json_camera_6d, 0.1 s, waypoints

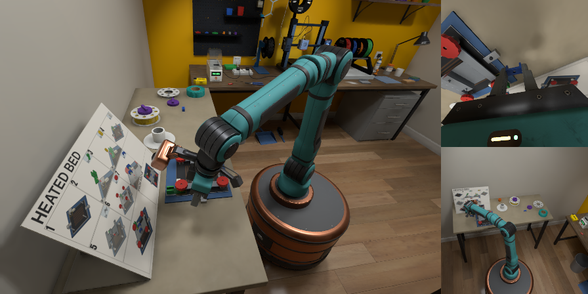R -71 149 608, -29 74 60, -15 59 -80, 30. Camera 563, 6 -79 -61
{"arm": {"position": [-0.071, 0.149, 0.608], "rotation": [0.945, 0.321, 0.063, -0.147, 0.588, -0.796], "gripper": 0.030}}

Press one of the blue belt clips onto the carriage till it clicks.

{"arm": {"position": [-0.077, 0.110, 0.644], "rotation": [0.954, 0.266, 0.138, -0.052, 0.600, -0.798], "gripper": 0.020}}
